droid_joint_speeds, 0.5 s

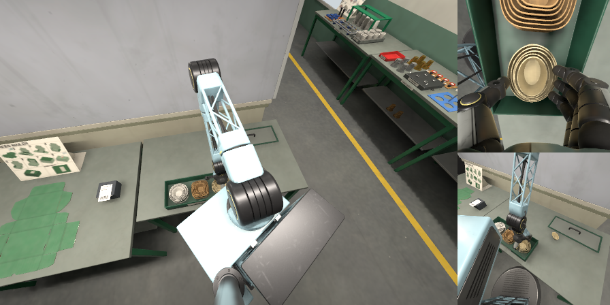R joints 21 74 2 135 4 -30 5, 360 -100 82, 3 -1 -100, 87 -49 3, 88, tips 0 -60 176, 30 44 179, 0 52 179, -30 44 179. Torso joints 867. Base. Camera -8 157 1184, 40 -35 -85, -66 -75 0

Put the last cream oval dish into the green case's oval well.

[0.24, -0.26, -0.04, -0.06, -0.06, 0.32, 0.04, 0.51, 0.000, 0.010, 0.000, 0.000, 0.001, 0.000, 0.000, -0.005, 0.000, 0.000, 0.001, 0.000, 0.000, 0.000, 0.000, 0.000]
